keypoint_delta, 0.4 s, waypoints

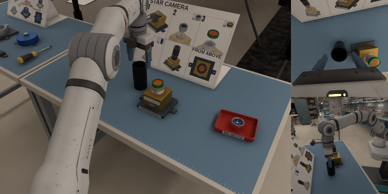R -43 512 828, -1 100 0, 76 1 -65, 80. Camera 1499, -2 64 76, 100 4 0

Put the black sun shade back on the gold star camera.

R499545500500501500500501500
